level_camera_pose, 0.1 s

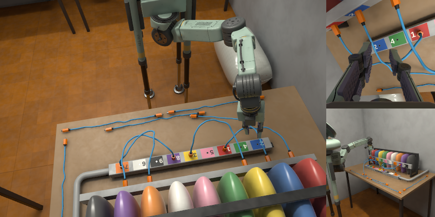R 287 843 424, 27 96 -12, -93 29 24, 30. Base. Camera 1078, -5 85 53, 100 5 0
R572711356527596488407529524030 B500500500

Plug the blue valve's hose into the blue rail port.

R563711368518597486417522551030
